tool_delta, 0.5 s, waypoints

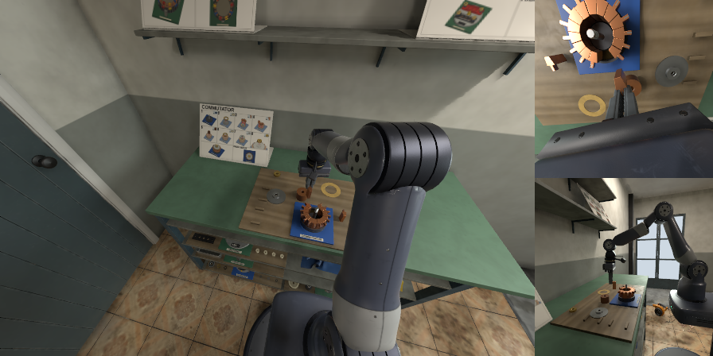R 174 551 491, -1 100 1, -100 -1 1, 5. Base. Camera 690, 0 72 70, 100 0 0

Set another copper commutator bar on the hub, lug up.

R534489499501501480495
